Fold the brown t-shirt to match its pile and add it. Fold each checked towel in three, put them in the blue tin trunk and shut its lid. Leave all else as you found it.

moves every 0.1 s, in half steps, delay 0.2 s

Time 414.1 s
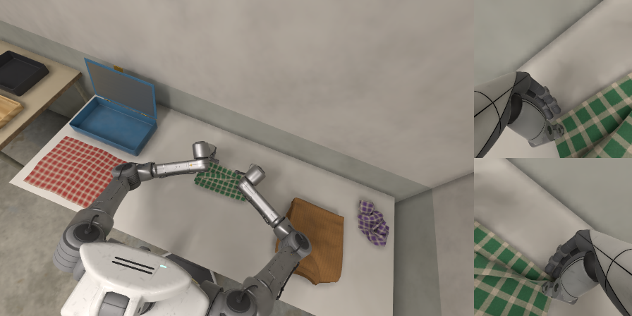C561 R557786376494599485536516592018t516534634i525567635m507567635r489568631e591730279 L501786401494599485465484408018t516466634i525432635m506432635r488431631e413738348

R497486495504500498500t499496500i500504500m500504500r500504500e506492499 L497484495504500498500t499504500i500496500m500496500r500496500
R495474491508500498500t500499500i500501500m500501500r500501500 L495474491507500496500t500501500i500499500m500499500r500499500
R495462487510500497500t499496500i500504500m500504500r500504500 L493464486512500496500t499504500i500496500m500496500r500496500
R494454483512500496500t499494500i500506500m500506500r500506500 L492456480512500496500t499506500i500494500m500494500r500494500
R494464485509500495500t499492500i500508500m500508500r500508500 L493464481508500498500t499507500i500492500m500493500r500493500
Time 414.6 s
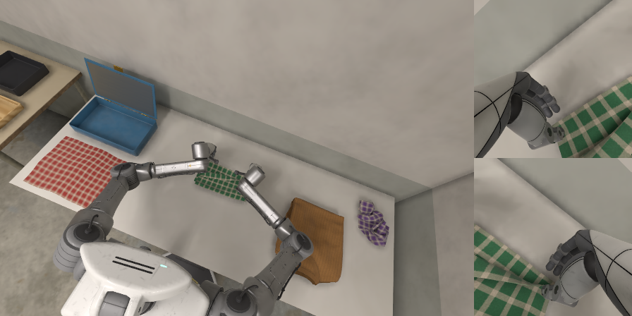C561 R557783376496599489536512593026t515530634i525572635m507572635r489572631e592729278 L501783401496599489465488407026t515471634i525428635m507428635r488427631e411738348

Ri500505500 L495482491504500498500i500495500
hold
hold
hold
R490490476504500498500i500501500 L490490472504500500500t500501500i500499500
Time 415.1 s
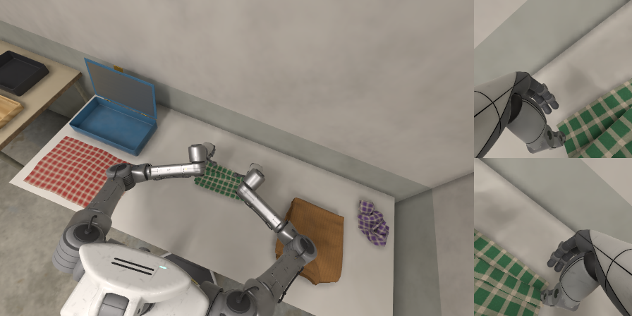C561 R557776373498600495536505593042t514522634i525579635m507580635r489580631e594728275 L499776398498600495465495407041t514477634i525421635m507421635r488420632e407739348

R482484456508500498500 L480484448508500498500m500499500r500499500
R477484447510500497500 L474486437509500495500
R478486448509500495500t500499500m500501500r500501500 L476488440509502495500t500501500
R480492452509500495500e509508470 L476494445508500498500e470514482
R481498454507500496500 L480498448506500499500e473512482
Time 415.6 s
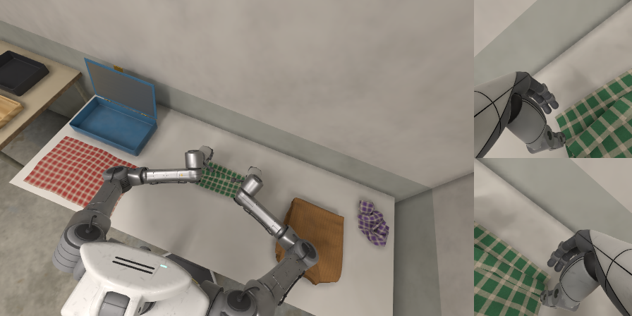C561 R554774367500600500536500593043t514522634i525580635m507580635r489581631e596730270 L496774390500600500464500407042t514478634i525420635m507420635r488419632e402742345

R481502454505500497500 L481502451505500497500e476516481
R481504454506500499500 L481504454505500497500
R482508456506500499500 L481508454506500499500
R482512457505500497500 L482512457506500499500
R483518459504500498500 L483518459505500497500
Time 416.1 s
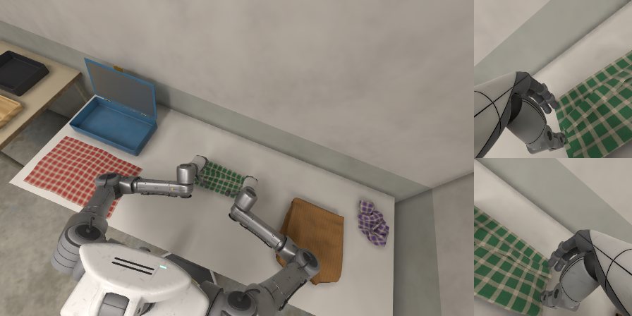C561 R549774355503600507536492593044t514521634i525580635m507581635r489581631e598734261 L491774377503600507464508407043t514479634i525420635m507420635r488419632e394746339

R484518465504500498500 L486518464504500498500
R490512476 L491512478
hold
hold
hold
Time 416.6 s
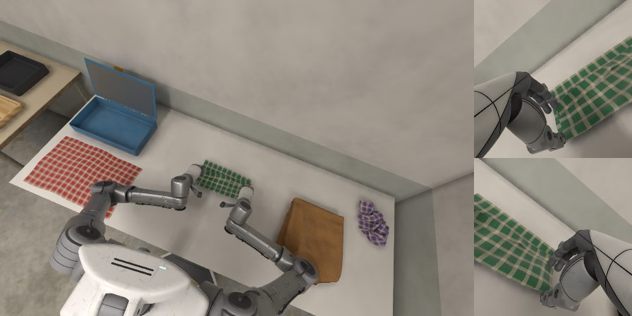C561 R545778345504599511536488593044t514521634i525580635m507581635r489581631e597739254 L487778368504599511465512407043t514479634i525420635m507420635r488419632e390751332

R502508504t500499500i500501500 L501510497i500499500m500499500
R505520506i500502500m500501500r500501500 L503520494t500501500r500499500
R506524508t500499500e500502500 L503524494e500504496
R505522506t500499500m500501500r500501500 L504524495
R505520504t500499500i500501500m500501500r500501500 L503522496
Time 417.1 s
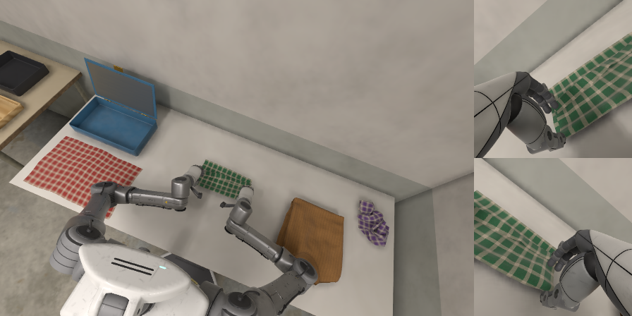C561 R546780346504599511536488593045t514520634i525581635m507581635r489582631e597740254 L488780368504599511465512407044t514479634i525419635m507419635r488419632e390752331

R501520502t500499500 L501518497
R500516500 L499516498
R500514500 L500514500
R500514500 L500514500
R500514500 L498512501
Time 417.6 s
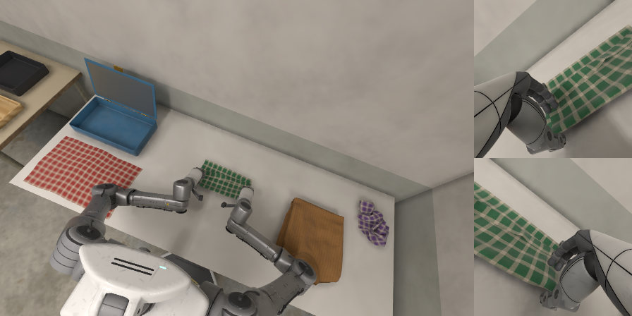C561 R547786348504599511536488593047t513519634i525583635m507583636r489583631e596741253 L489786367504599511465512407045t514480634i525419635m507419635r488418632e390754330

R499510498 L498510501
R499506498 L500508500
R499504498
hold
Lt500501500
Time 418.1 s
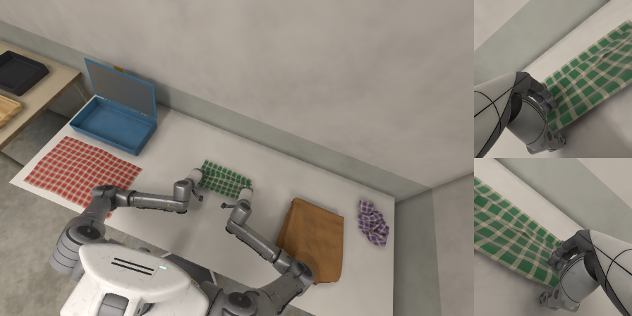C561 R547789348504599511536488593047t513519634i525583635m507583636r489583631e595742252 L489789368504599511465512407045t514480634i525419635m507419635r488418632e390754329

Rt500499500
Rt500501500i500498500m500498500r500498500 Lt500499500i500502500m500502500r500502500
R500502500t500503500m500499500r500496500 L500502500t500496500m500501500
Rt500508499i500496499m500497499r500494500 L500502500502500499500t501491499i500505499m500502499r500504500
R501502502t501516498i499492499m500496499 L499502503t501483497i499508498m500504498
Rt502523495i499488498m500493498r500497500 Lt502479495i499511498m500507499
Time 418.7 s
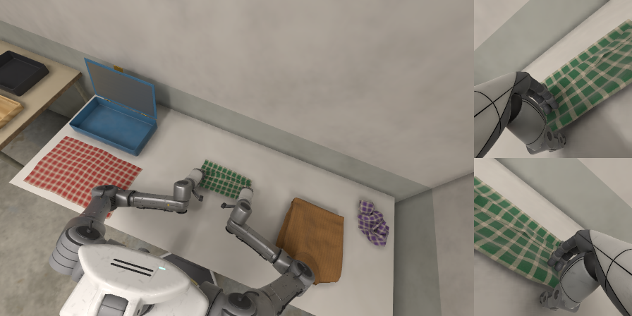C561 R547789348504599511536488593046t514520634i525581635m507582635r489580631e595742252 L489789368504599511464512407042t514479634i525421635m507420635r488420632e390754329

Rt501518496i499490499m500493499r500497500 Lt501485496r500505500
Rt499505499i500496500r500495500 Lt498512503i501495502m500499502r501500500
Rt498491503i501502501m500499501r500494500 Lm500496501r500499500
Rm500500501r500495500
Lt499505501i500499500m500501500r500501500
